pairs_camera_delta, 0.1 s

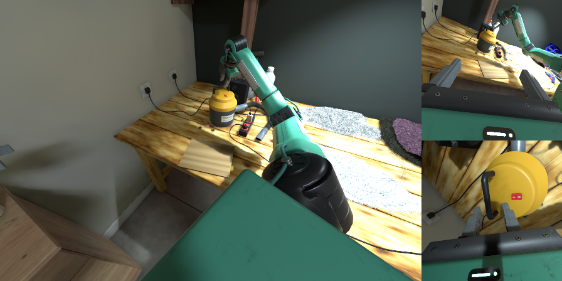R 73 -328 788, -16 33 93, 41 88 -24, 38. L -463 38 309, 65 -43 62, 75 23 -62, 110. Camera 1348, 0 -72 -70

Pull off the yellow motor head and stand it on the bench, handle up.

R: position x=-3 y=+2 z=+15 rotation rx=-0.6 ry=+0.9 rz=+1.2 | L: position x=+0 y=+0 z=+0 rotation rx=+0.1 ry=+0.0 rz=+0.0
